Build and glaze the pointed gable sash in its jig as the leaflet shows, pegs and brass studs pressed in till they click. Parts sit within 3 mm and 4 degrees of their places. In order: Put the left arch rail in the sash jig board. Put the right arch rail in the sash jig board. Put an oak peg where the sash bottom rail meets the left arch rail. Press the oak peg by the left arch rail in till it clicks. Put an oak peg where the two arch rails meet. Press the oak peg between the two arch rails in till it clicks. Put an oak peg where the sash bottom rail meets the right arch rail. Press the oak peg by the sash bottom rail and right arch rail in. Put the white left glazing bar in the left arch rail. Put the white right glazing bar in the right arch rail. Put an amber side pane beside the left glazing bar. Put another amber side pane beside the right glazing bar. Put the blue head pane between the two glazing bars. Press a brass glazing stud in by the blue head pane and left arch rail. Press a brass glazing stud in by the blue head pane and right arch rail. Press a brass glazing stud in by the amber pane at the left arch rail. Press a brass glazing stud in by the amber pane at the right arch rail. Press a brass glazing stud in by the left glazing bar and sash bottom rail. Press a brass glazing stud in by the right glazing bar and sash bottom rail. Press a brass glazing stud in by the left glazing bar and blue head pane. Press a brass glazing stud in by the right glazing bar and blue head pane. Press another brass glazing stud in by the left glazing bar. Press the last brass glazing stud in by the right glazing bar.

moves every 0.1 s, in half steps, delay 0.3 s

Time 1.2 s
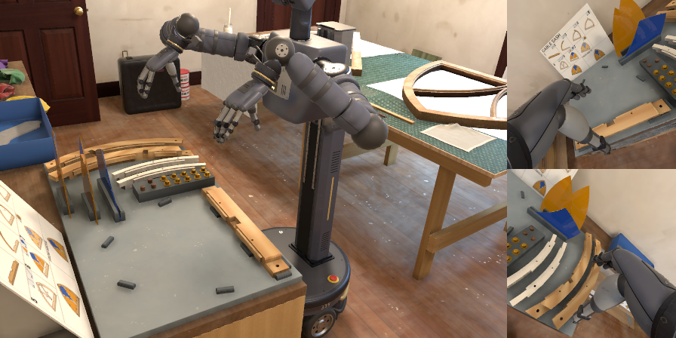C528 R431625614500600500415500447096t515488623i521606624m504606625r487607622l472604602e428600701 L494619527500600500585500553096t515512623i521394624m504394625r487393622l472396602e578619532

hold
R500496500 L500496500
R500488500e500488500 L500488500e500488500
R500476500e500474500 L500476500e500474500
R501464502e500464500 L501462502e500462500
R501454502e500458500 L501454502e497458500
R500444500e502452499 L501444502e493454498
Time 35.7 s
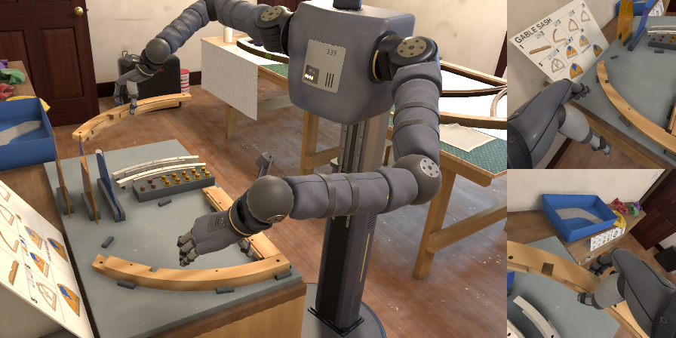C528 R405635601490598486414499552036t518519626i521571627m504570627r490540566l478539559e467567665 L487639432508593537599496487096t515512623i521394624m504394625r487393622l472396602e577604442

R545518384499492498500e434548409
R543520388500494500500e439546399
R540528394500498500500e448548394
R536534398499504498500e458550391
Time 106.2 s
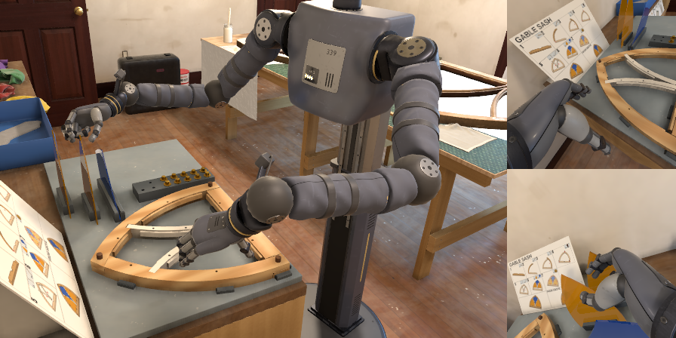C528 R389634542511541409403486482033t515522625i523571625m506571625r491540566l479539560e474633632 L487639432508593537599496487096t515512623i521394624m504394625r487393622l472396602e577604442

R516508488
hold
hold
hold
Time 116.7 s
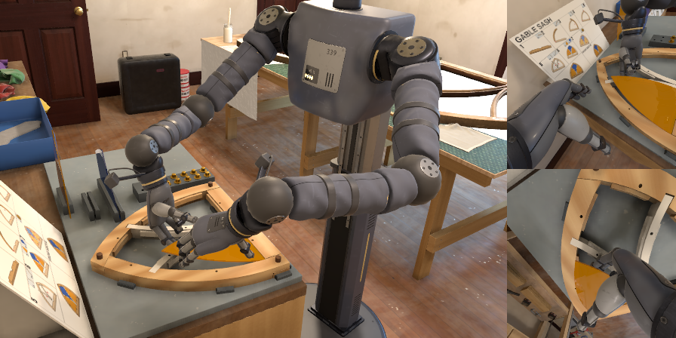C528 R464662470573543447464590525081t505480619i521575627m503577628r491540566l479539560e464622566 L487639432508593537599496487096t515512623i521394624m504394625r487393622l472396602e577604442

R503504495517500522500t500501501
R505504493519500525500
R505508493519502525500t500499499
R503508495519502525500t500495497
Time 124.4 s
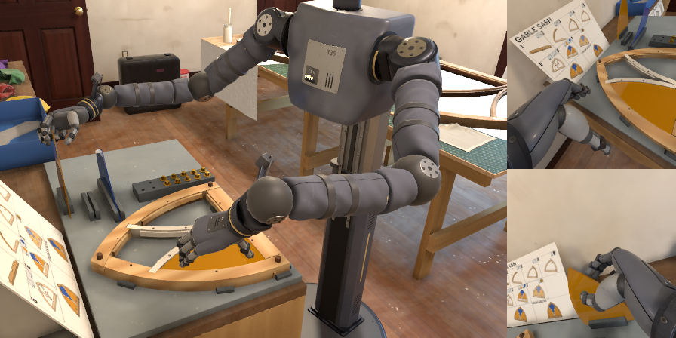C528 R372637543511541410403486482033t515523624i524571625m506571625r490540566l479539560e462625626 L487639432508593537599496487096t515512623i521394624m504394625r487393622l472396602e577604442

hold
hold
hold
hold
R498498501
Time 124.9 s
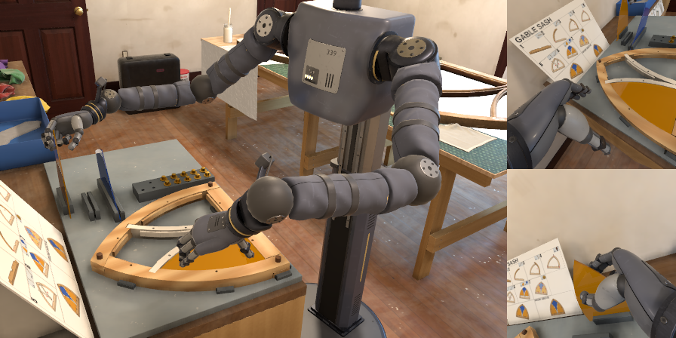C528 R375639540510541410403486482033t515523624i524571625m506571625r490540566l479539560e463626627 L487639432508593537599496487096t515512623i521394624m504394625r487393622l472396602e577604442

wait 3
Rt501513500i497496500m498502500
Rt503525495
Rt504531490
Rt505530487
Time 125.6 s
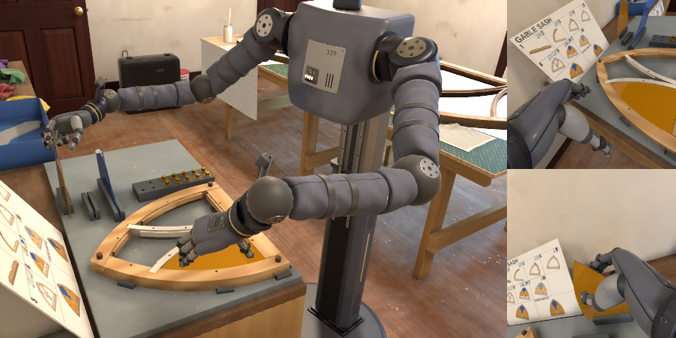C528 R375639540510541410403486482033t515523624i524571625m506571625r490540566l479539560e463626626 L487639432508593537599496487096t515512623i521394624m504394625r487393622l472396602e577604442

Rt504523488
Rt503517491
Rt504520488i501496500
Rt503519486i501492499m499500500
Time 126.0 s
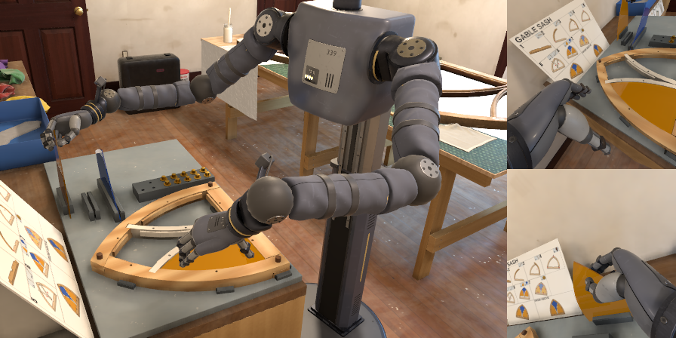C528 R375639540510541410403486482002t519553616i521568625m505573625r490540566l479539560e463626626 L487639432508593537599496487096t515512623i521394624m504394625r487393622l472396602e577604442

Rt503519486i501487498m499498500
Rt503516486i500485497m499496499
Rm499494498
Rm500492498
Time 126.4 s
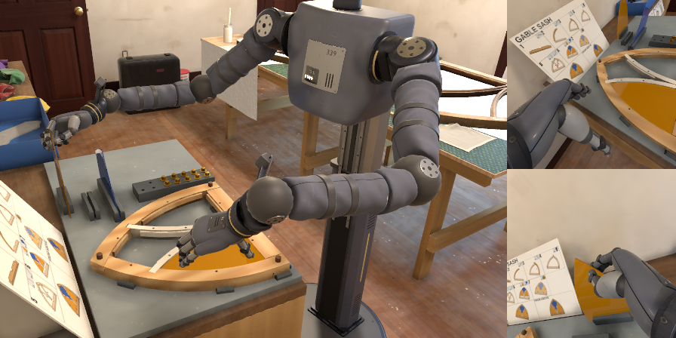C528 R375639540510542410403486482000t521564612i521573626m504574626r490540566l479539560e463626626 L487640432508593537599496487096t515512623i521394624m504394625r487393622l472396602e577604442

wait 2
R500492500m501498499
R500486500m502497499
R500474500m502495498e489482512
R498460501m501493498
R500446503m500492498
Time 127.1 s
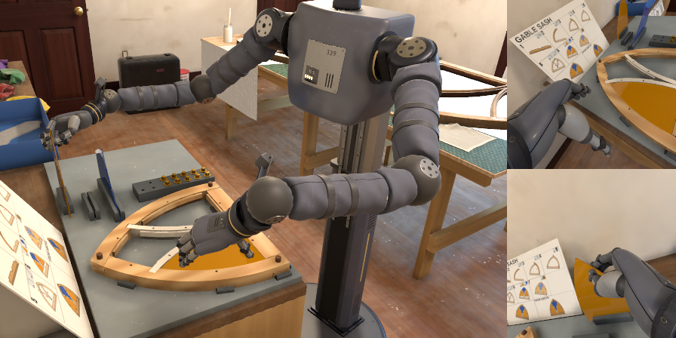C528 R375639540510542410403486482000t521565612i522574626m504574626r490540566l479539560e463626627 L487640432508593537599496487096t515512623i521394624m504394625r487393622l472396602e577604442

R506456500m499491497
R501462502
R500476500
R500488500
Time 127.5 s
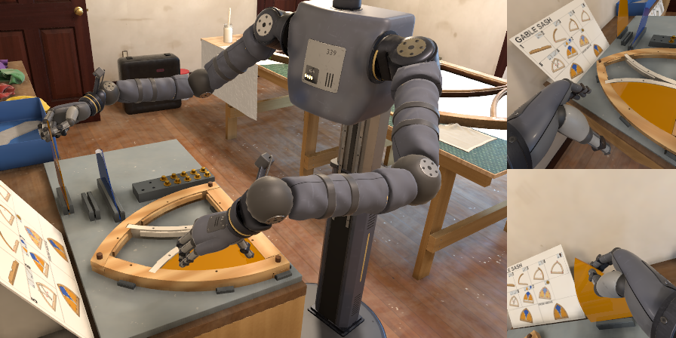C528 R375631540510541409403486482000t521565612i522574626m505574625r490540566l479539560e461622629 L487639432508593537599496487096t515512623i521394624m504394625r487393622l472396602e577604442

hold
hold
hold
R505490485502498496500
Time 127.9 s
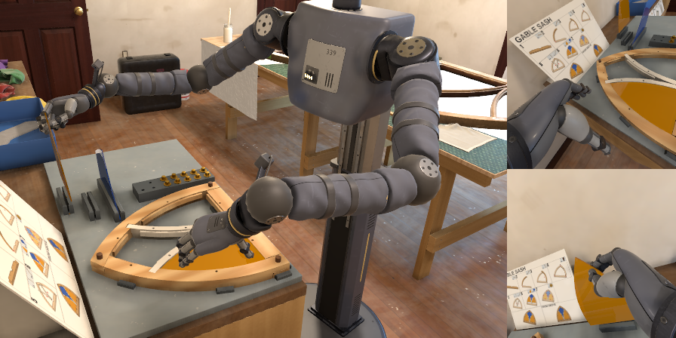C528 R375626540510542410403486482000t521565612i522574626m504573625r490540566l479539560e460620631 L487640432508593537599496487096t515512623i521394624m504394625r487393622l472396602e577604442

R507480465505496490500
R510464441507494483500
R515456423510494478500
R520452411512492474500
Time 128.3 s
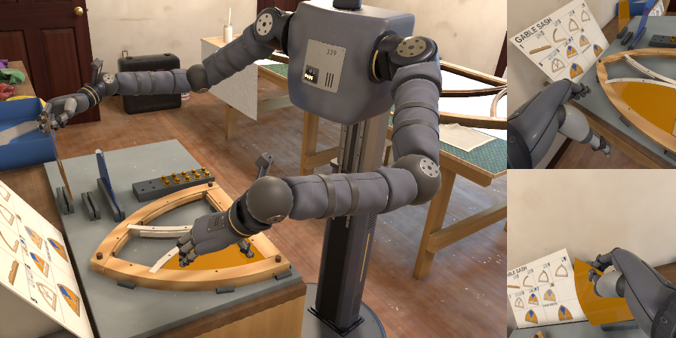C528 R375625538512542410403488481000t521565612i522574626m504573625r490540566l479539560e459619631 L487639432508593537599496487096t515512623i521394624m504394625r487393622l472396602e577604442

R529452408515492471500
R543458415520494465500m500499500
R556468425524496458500m499498500
R569484443529500457500m499497500
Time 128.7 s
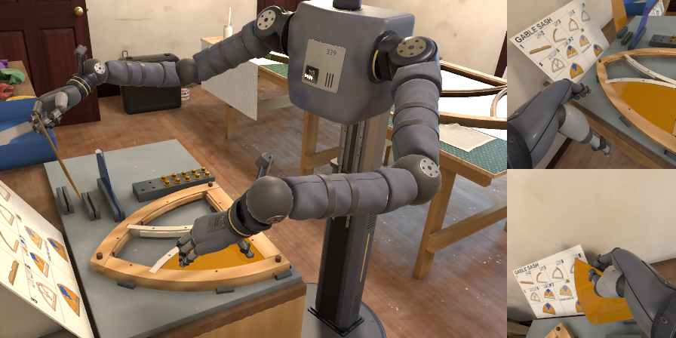C528 R379616521525545414403507475000t521565612i522574626m504573625r490540566l479539560e451612623 L487640432508593537599496487096t515512623i521394624m504394625r487393622l472396602e577604442

R577496460531502457500m499493500
R584510478533502456500m500488498
R586518489533502456500m500487498
R588532495533504456500
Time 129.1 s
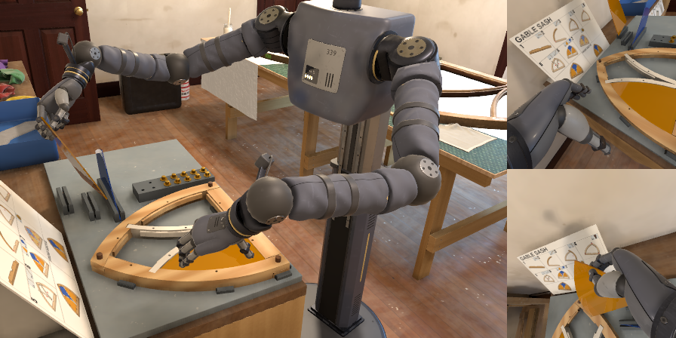C528 R392612507541551424411539478000t521566612i522573626m504577626r490540566l479539560e444605609 L487640432508593537599496487096t515512623i521394624m504394625r487393622l472396602e577604442

R588544501531504457500
R586556505530504458500
R583566510528504459500
R577574515528504462500e510522499
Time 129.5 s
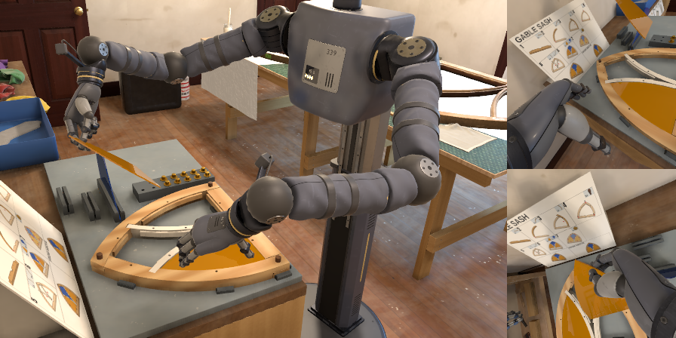C528 R411617505555552435428569494000t521566612i522573626m504575627r490540566l479539560e442602603 L487639432508593537599496487096t515512623i521394624m504394625r487393622l472396602e577604442

R570580519524504466500
R561580521521506469500
R557576520519506473500
R543558516514504480500
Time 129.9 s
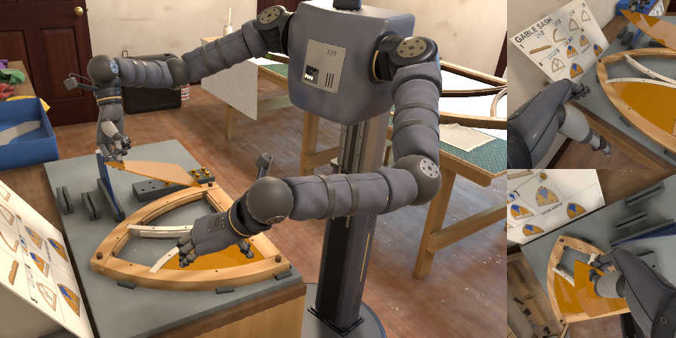C528 R429631507567548443450586513000t521566612i522573626m504575627r490540566l479539560e444606602 L487640432508593537599496487096t515512623i521394624m504394625r487393622l472396602e577604442

R528538510509502486500
R512518505505500493500
hold
R501498502500500497500
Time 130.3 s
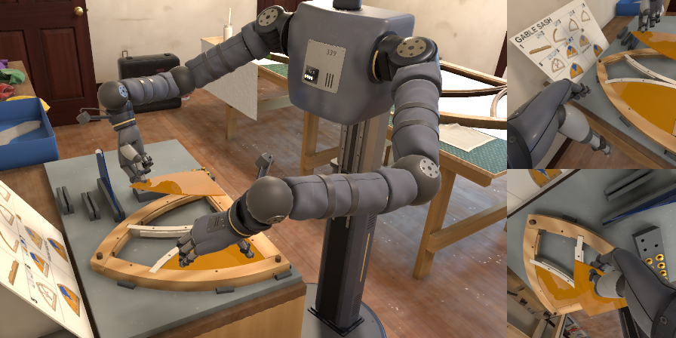C528 R439645511572542445466591525000t521566612i523573626m504576627r490540566l479539560e448613603 L487639432508593537599496487096t515512623i521394624m504394625r487393622l472396602e577604442

hold
R500498500502500499500
hold
R500500500
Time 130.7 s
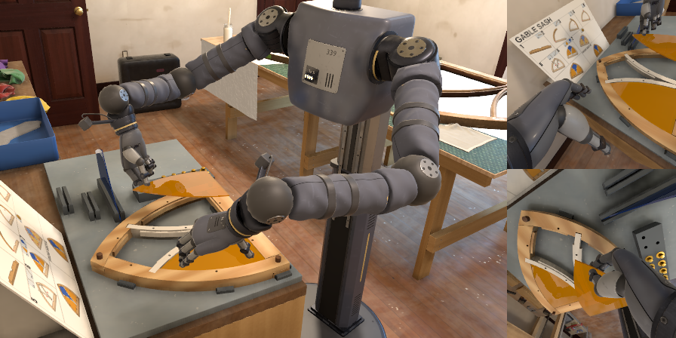C528 R440647511573541445468591526000t521566612i523573626m504576627r490540566l479539560e448614603 L487639432508593537599496487096t515512623i521394624m504394625r487393622l472396602e577604442

R503512503495498504500
R505524503491498508500
R507532505489498512500
R507534505489496512500
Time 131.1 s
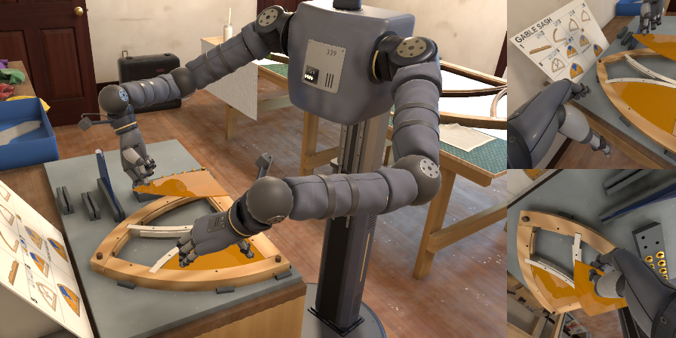C528 R440647511573541446468591526000t521566612i523573626m504576627r490540566l479539560e448614603 L487640432508593537599496487096t515512623i521394624m504394625r487393622l472396602e577604442

R504532505492498507500
R501528502497500503500
R500524500
R501518502502500499500
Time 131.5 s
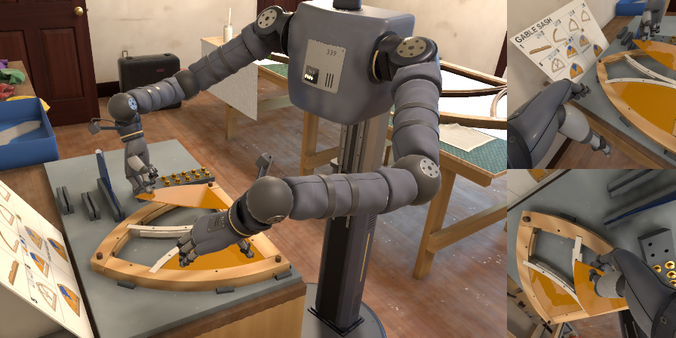C528 R441654512571543444459590518000t521566612i523573626m504576627r490540566l479539560e451617608 L487639432508593537599496487096t515512623i521394624m504394625r487393622l472396602e577604442

R498512507502500496500
R495506510
R497506505507500499500
R500508497511500501500
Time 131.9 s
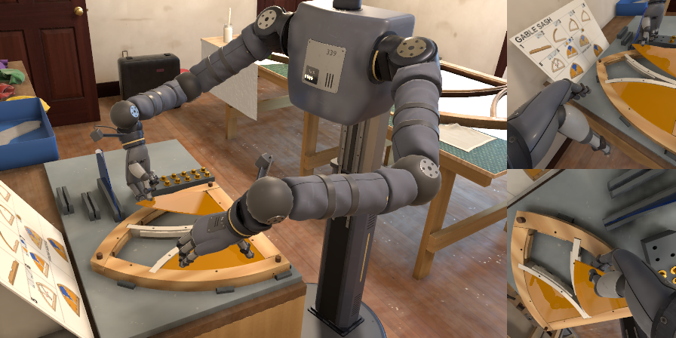C528 R441659512570543444459589517000t521566612i523573626m504576627r490540566l479539560e452619609 L487640432508593537599496487096t515512623i521394624m504394625r487393622l472396602e577604442

R503510492511500501500
R503508492509500498500
R502504496
hold
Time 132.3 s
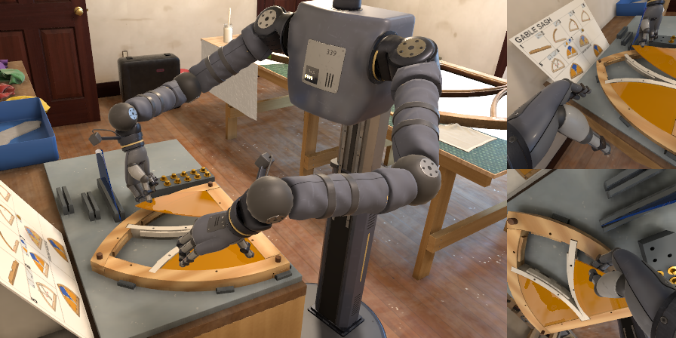C528 R441661513571545446459589521000t521566612i523573626m504576627r490540566l479539560e452619607 L487639432508593537599496487096t515512623i521394624m504394625r487393622l472396602e577604442

R501500502
hold
hold
hold
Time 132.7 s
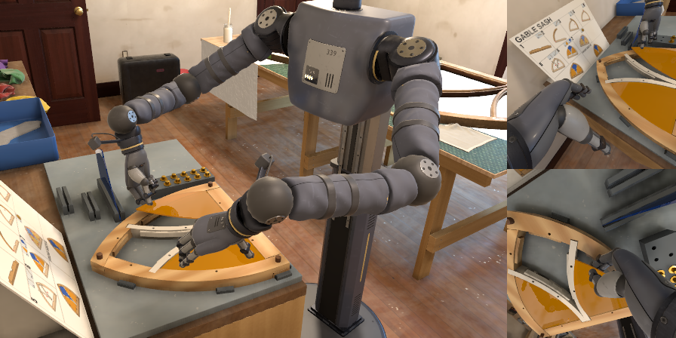C528 R441662512571547447460588524000t521566612i523573626m504576627r490540566l479539560e452619605 L487639432508593537599496487096t515512623i521394624m504394625r487393622l472396602e577604442

Rt495476512i500499500m500499500
Rt495470512i500499500
Rt495468512i500501500
R502500499501500502500t494462507i500501500m500501500
Rt493459502
Rt493459498
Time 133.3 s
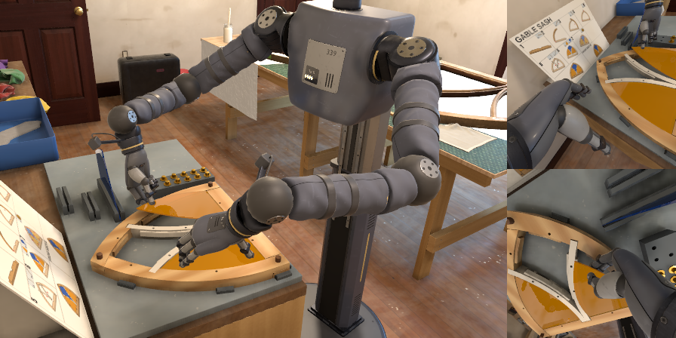C528 R441662512571547447460588524000t519559616i522572626m504575627r490540566l479539560e452619605 L487640432508593537599496487096t515512623i521394624m504394625r487393622l472396602e577604442

Rt494463493
Rt496472491
Rt497480492
hold
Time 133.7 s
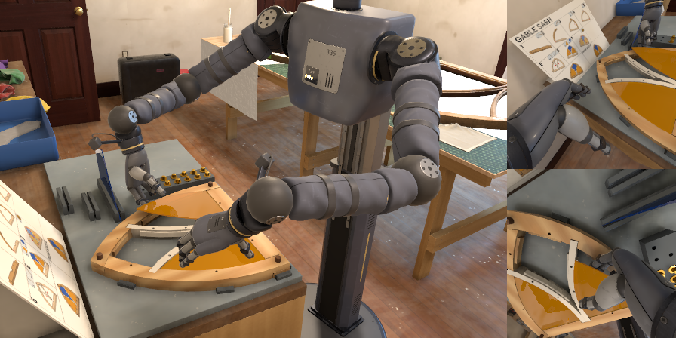C528 R441662512571547448459588525055t510505626i523574626m504576628r490540566l479539560e452619604 L487640432508593537599496487096t515512623i521394624m504394625r487393622l472396602e577604442

Rt499496498
Rt500498499m500499500
Rt500498499
Rt500498498
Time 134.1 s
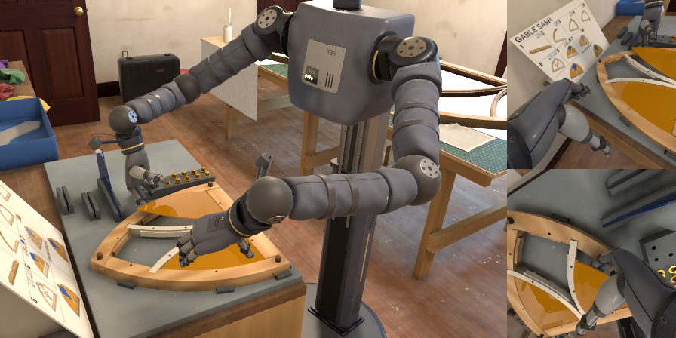C528 R441662512571547448459588525083t506477617i523574626m504576628r490540566l479539560e452619604 L487639432508593537599496487096t515512623i521394624m504394625r487393622l472396602e577604442

hold
hold
R498500501504500505500
R497502500508500509500
R499504498510500515500
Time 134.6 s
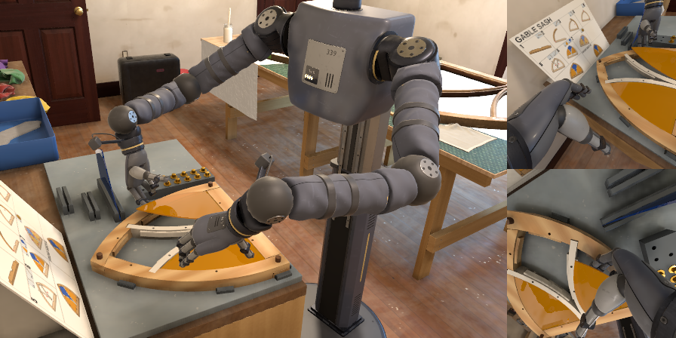C528 R441662512571547448459588525087t506473615i523574626m504576628r490540566l479539560e452619604 L487639432508593537599496487096t515512623i521394624m504394625r487393622l472396602e577604442

R502504496514500519500
R503506495517502522500
R505508493518502524500
R502508493518502524500
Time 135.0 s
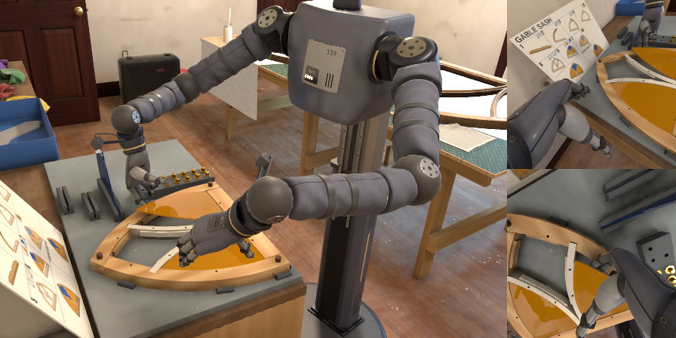C528 R441664512567556451453583530087t506473614i523574626m504576628r490540566l479539560e451618603 L487639432508593537599496487096t515512623i521394624m504394625r487393622l472396602e577604442

R503508495518502524500
R503508495518502524500
R503508495520500523500
R505510496520500523500e498490470
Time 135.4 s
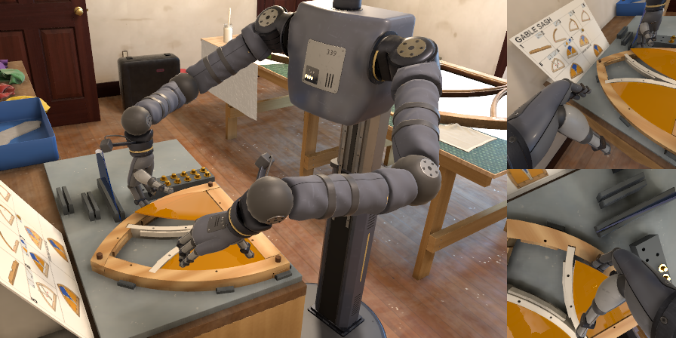C528 R441666511555573459440569541087t506473614i523574626m504575628r490540566l479539560e450617599 L487639432508593537599496487096t515512623i521394624m504394625r487393622l472396602e577604442

R503510497517502522500
R504506502516502521500
R505504506516500518500
R509502511514500517500
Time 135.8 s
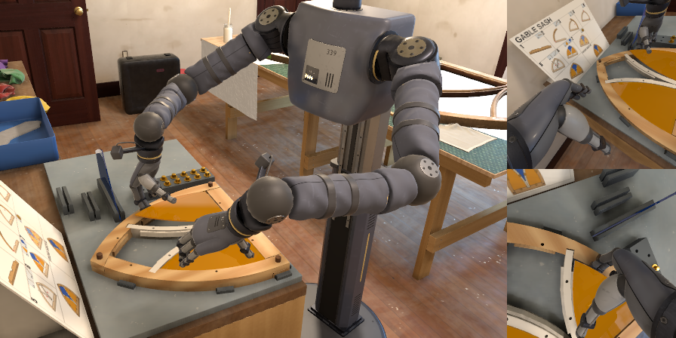C528 R441668510543584468431554549087t506473614i523574626m504575628r490540566l479539560e450616593 L487639432508593537599496487096t515512623i521394624m504394625r487393622l472396602e577604442

R510502515509502513500
R501500528505500506500
R487500543
R474494546500500500500
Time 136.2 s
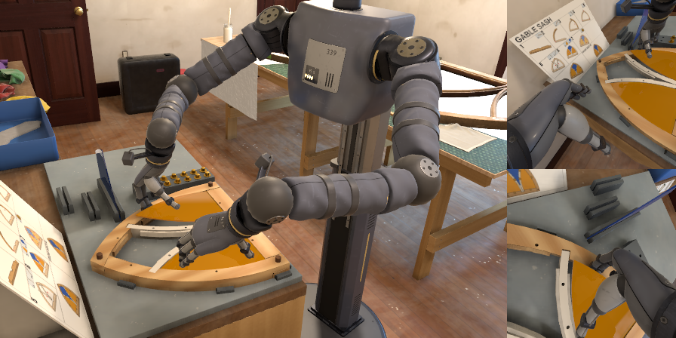C528 R442670512529593478425536555087t506473614i523574626m504575628r490540566l479539560e450615589 L487640432508593537599496487096t515512623i521394624m504394625r487393622l472396602e577604442

R472486541
R477470525
R485458513t500500501
R494454502
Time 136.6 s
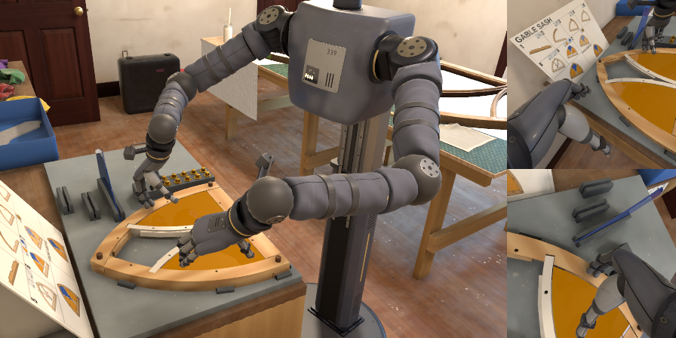C528 R438669520527594479424534556086t506473614i523573626m504575627r490540566l479539560e449615595 L487639432508593537599496487096t515512623i521394624m504394625r487393622l472396602e577604442

R498462501e489480499
R500478500
R498492501
hold
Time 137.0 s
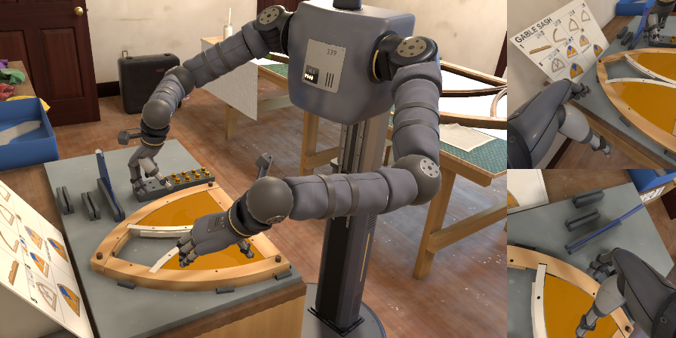C528 R436661523527594479424534555085t506474616i523573626m504575627r490540566l479539560e447612599 L487640432508593537599496487096t515512623i521394624m504394625r487393622l472396602e577604442

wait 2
Lr500502500
Li501500500m501500500r500520501l501508504
Li502500500r501552487l503537506
Lm502500500r502563458l507561486
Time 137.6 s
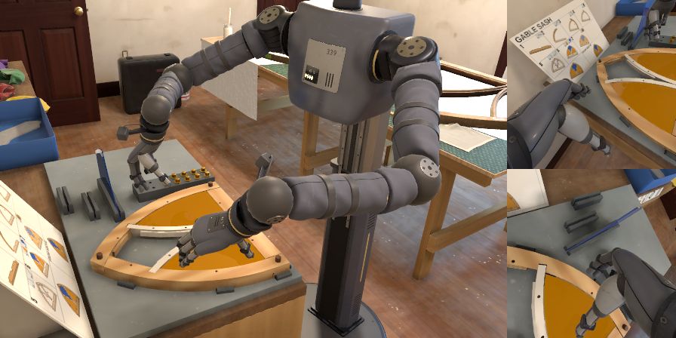C528 R436659523527594480424534556084t506475616i523573626m504575627r490540566l479539560e446610599 L487639432508593537599496487096t515512623i521394624m504394625r487393622l472396602e577604442

Li502500500r502544447l506556457
Lr502516459l505528452
Lr501502485l501504471
Lr500500498l500499493
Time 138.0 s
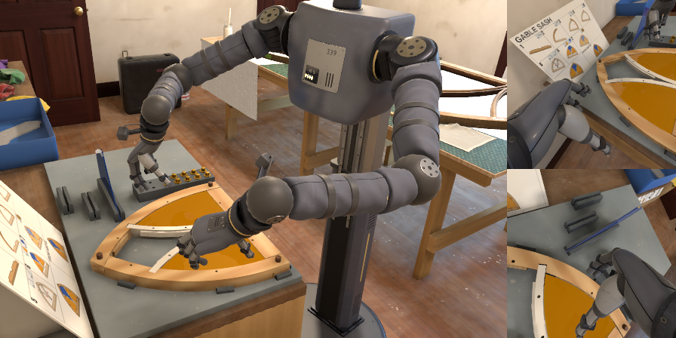C528 R436659523527594480424534556084t506475616i523573626m504575627r490540566l479539560e446610599 L487639432508593537599496487096t515512623i523395624m505394625r488444609l474433608e577604442

Lr500500498l500500498
Rt501500500i499505501m500496498 Lr500499497l500500498
Rt503504502i497515501m501481487 Ll500500498
Rt506509505i495525499m502471468 Lr500500498
Rt508512506i495526497m502473458
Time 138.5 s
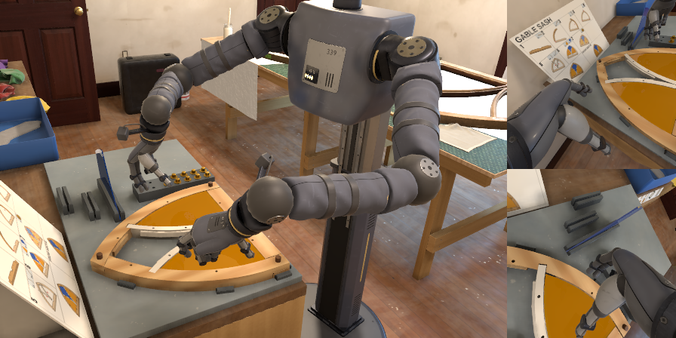C528 R436659523527594480424534555085t506475616i523573626m504575627r490540566l479539560e446610599 L487639432508593537599496487096t515512623i524395624m506394625r490460569l479461562e577604442

Ri495518496m502487465
Rm501497481
Rm500499492
Rm500500495
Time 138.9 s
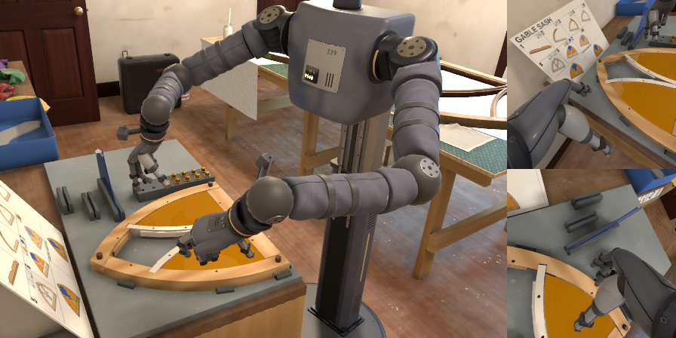C528 R436659523527594480424534555075t511482620i518597626m505546597r490540566l479539560e446610599 L487639432508593537599496487096t515512623i524395624m506394625r490460566l479461560e577604442

Rm500500496
Rm500501497
hold
hold
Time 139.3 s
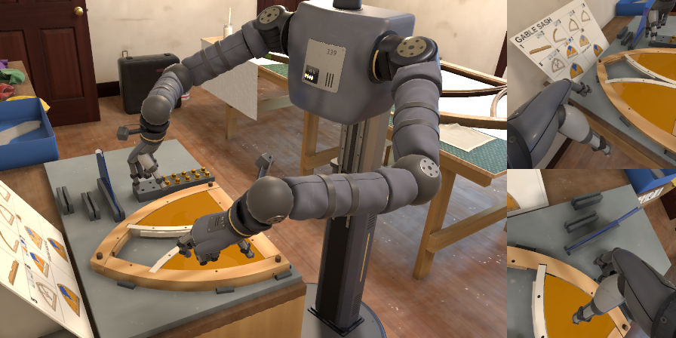C528 R436659523527594480424534556070t515487623i515602625m506543577r490540566l479539560e446610599 L487639432508593537599496487096t515512623i524395624m506394625r490460566l479461560e577604442

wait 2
B500500494
B500500480
R500500503 L498500501 B500500462
B500500447
R497500505 L495498507 B500500439
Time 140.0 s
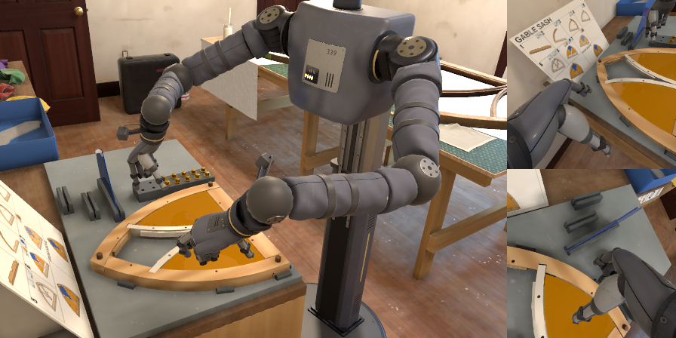C528 R435659523527594479424534556070t515488623i515602625m506544574r490540566l479539560e446610599 L487639432508593537599496486096t515512623i524395624m506394625r490460566l479461560e577604442

R498500504 L497498505 B500500437
B500500442
B500500453
B500500469
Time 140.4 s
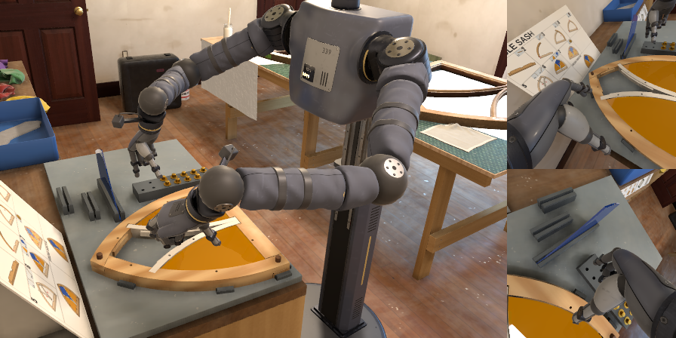C528 R430659543524594476433534566070t515488623i515602625m506544574r490540566l479539560e451610616 L468640445513593535596496473096t515512623i524395624m506394625r490460566l479461560e559604443

hold
R502500496 L503500495
hold
hold
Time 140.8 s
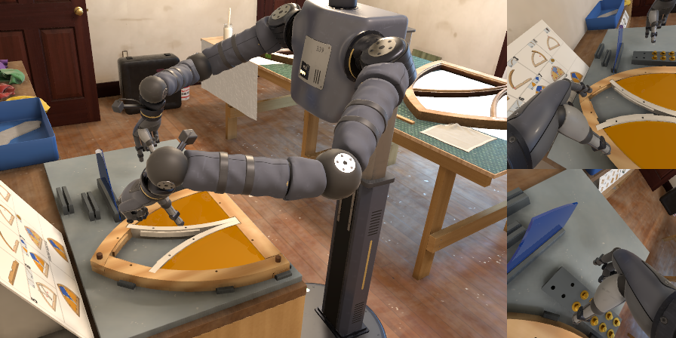C528 R428659563521594472443534575070t515488623i515602625m506544574r490540566l479539560e459610633 L451639461519593533591496459096t515512623i524395624m506394625r490460566l479461560e540604445

R500498500
hold
hold
hold
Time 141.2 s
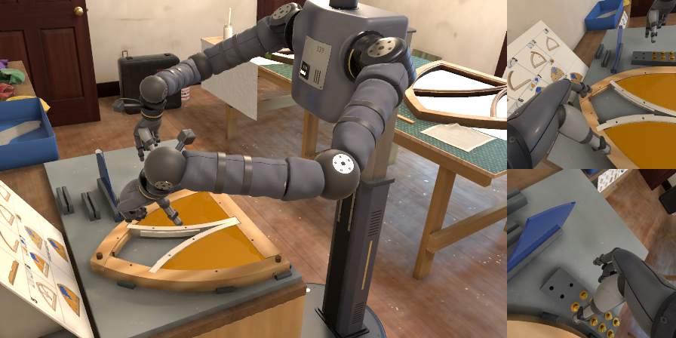C528 R428659563520594473443534575070t515488623i515602625m506544574r490540566l479539560e459610633 L451639461518593533591496459096t515512623i524395624m506394625r490460566l479461560e540604445

hold
hold
hold
hold
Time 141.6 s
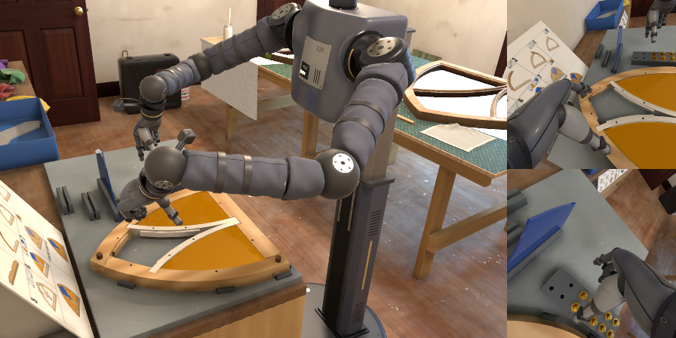C528 R428659563520594473443534575070t515488623i515602625m506544574r490540566l479539560e459610633 L451639461518593533591496459096t515512623i524395624m506394625r490460566l479461560e540604445

hold
hold
hold
hold
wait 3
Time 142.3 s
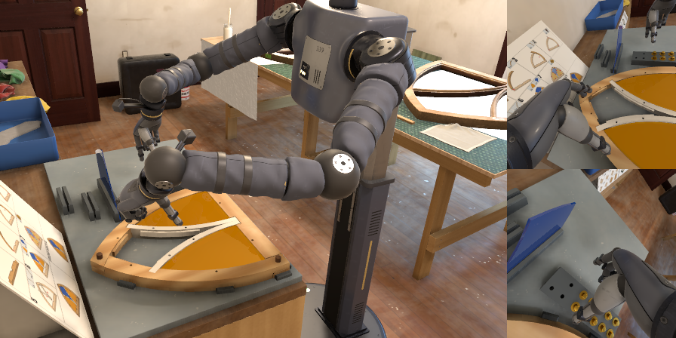C528 R428659563520594473443534575071t515488623i515603625m506544574r490540566l479539560e459610633 L451639461518593533591496459096t515512623i524395624m506394625r490460566l479461560e540604445

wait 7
R504496505500490503500t500513502i500492501 L495500515500494500500t500493501i500511501m500508500
R508490512498480504500t500517502i500488501 L486502533501486502500t500488501i500515501m500512500
R514484522498466507500t500516501i500489500 L479506558504476502500t500488501i500514500m500512500
R518478530497452508500t500511500 L472506577504466502500t500487500i500511500m500512500
R523476533496444511500t500510500i500493499 L462504594505460503500t500487500i500512500m500512500
R523476536496440511500t500513500i500489500 L456502602508458506500t500487500i500513500m500512500
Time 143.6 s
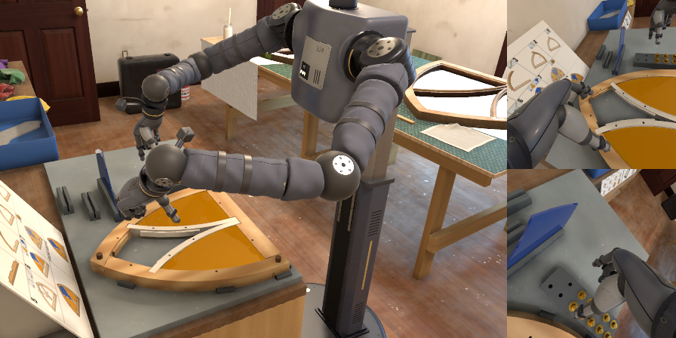C528 R428658564521594474437534570057t515497625i515595627m506544574r490540566l479539560e460609635 L450640464517593534593497463088t515506624i524405626m506401625r490460566l479461560e541605446

R522478534496436511500t500512500i500488500 L451500606509456511500t500487500i500512500m500512500
R518482532496436511500t500510500i500488500 L447496604512456514500t500489500i500505500m500512500
R516488531495436512500t500508500i500488500e530458572 L446492603514460517500t500491500i500505500m500510500
R512492529495438512500t500508500i500488500e532456567 L443492599514460519500t500498500i500504500m500505500
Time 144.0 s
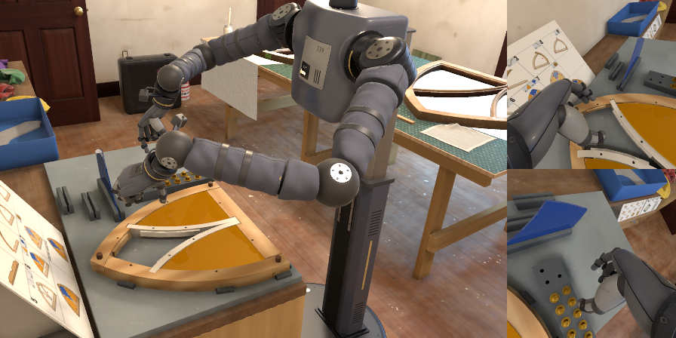C528 R433653571523595480413529540037t515512625i515585625m506544574r490540566l479539560e463604649 L441641483504591541599500490057t515490624i524420625m506415625r490460566l479461560e541611449

R511496528495438512500t500503499i500495499r500500499l500500499 L442496598516460521500t500498500m500503500
R509502526496436511500t501517495i502483495m500500498r500501498l500500498 L441504599518460521500t500498500m500502500
R507504526496436511500t500502499i500497499m500500501r500501500l500500499 L441514596522460523500t501488498i499505499m500506498r500499498l500499498
R505504527495438512500t501514497i502486497m500500498r500500499l500500499 L441522594525460523500t500497500i500501500m500502500r500499500l500500499
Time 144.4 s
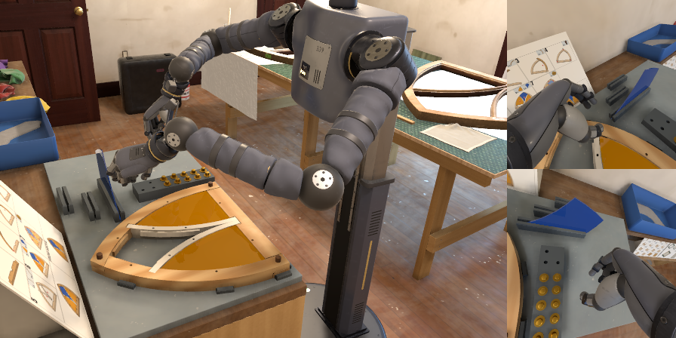C528 R436650577522597487402522500021t515522625i515572626m506544574r490540566l479539560e469596664 L431640502484587546598509517037t515480624i524427625m506427625r490460566l479461560e536619459

R508504528495438512500t500495503i499507503m500500501r500500501l500500501 L446528584525464523500t500501500i500499500m500499500r500500501l501500500
R508502528495436512500t501505499i501496499m500500499r500500499l501500500 L454528572523470520500l500500501e492534613
R507504526495436512500t499492502i498509502m500500501r500500501l500500501 L468524552517476514500e491514572
R505504524495436512500i499505501m500500501 L479518534511484509500e490502540
